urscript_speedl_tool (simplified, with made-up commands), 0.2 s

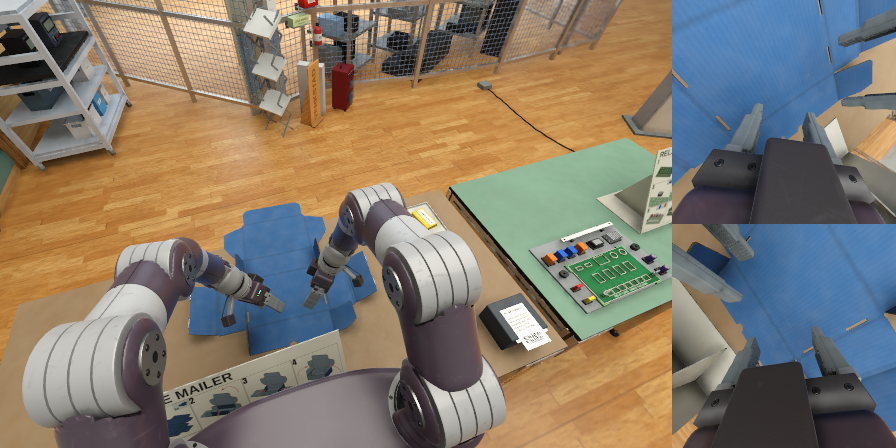R -68 824 425, -40 90 -16, 16 24 96, 75. L -184 830 390, 45 89 5, 84 -40 -37, 59. Base. Camera 905, 0 77 64, 100 0 0

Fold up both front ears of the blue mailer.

right: speedl(in_tool([-0.132, -0.014, -0.094, -0.02, -0.17, 1.16]), a=5)
right: rq_move(55)
left: speedl(in_tool([0.123, 0.002, 0.064, -0.05, 0.22, 1.17]), a=5)
left: rq_move(82)
set_base([0.000, 0.000, 0.00])
